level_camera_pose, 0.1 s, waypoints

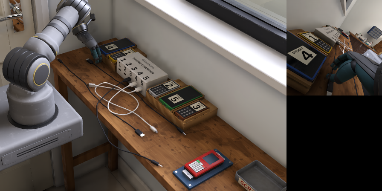R -142 863 1382, 23 97 4, 50 -8 -86, 21, tips 13 22 104, 18 56 105, 3 56 105. Base. Camera 1689, 3 60 80, 100 -5 0
R464716595523597504550492414021t500500500i500500500m500500500 B500500500

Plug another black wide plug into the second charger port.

R465715595519598508568493427022
